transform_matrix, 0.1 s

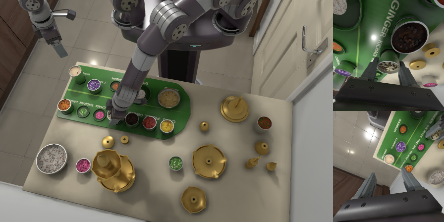R 198 -429 248, 0 -1 -100, 86 51 -1, 70. L 376 -242 45, 5 -41 -91, 99 13 0, 55. Base. Camera 754 23 1007, -40 -5 -92, -9 100 -1
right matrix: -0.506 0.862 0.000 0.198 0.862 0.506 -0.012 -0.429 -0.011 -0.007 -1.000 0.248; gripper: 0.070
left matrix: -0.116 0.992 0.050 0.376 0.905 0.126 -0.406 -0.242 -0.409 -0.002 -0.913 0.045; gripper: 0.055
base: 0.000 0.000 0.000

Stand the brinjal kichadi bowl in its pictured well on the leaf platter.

right matrix: -0.506 0.862 -0.001 0.198 0.862 0.506 -0.013 -0.429 -0.011 -0.007 -1.000 0.248
left matrix: -0.116 0.992 0.052 0.376 0.904 0.127 -0.407 -0.242 -0.411 0.000 -0.912 0.035; gripper: 0.044
